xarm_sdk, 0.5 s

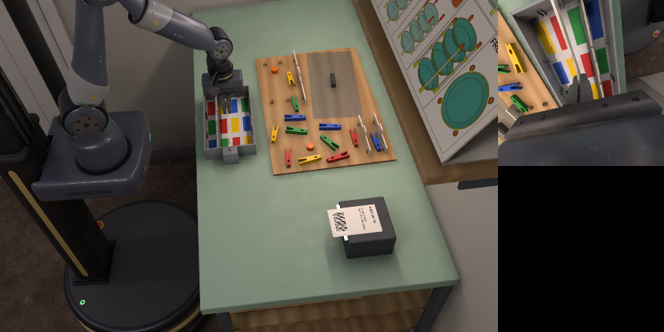R 418 109 911, 0 -4 -100, -100 -5 0, 2. Base. Camera 542 -936 1922, -5 63 -77, 100 -2 -8
arm.set_servo_cartesian([418.0, 108.6, 911.1, -179.9, -2.5, -87.3])
arm.set_gripper_position(17)
base.move(0.0, 0.0, 0.0)

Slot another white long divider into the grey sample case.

arm.set_servo_cartesian([417.9, 106.6, 901.6, -179.9, -0.4, -87.4])
arm.set_gripper_position(2)
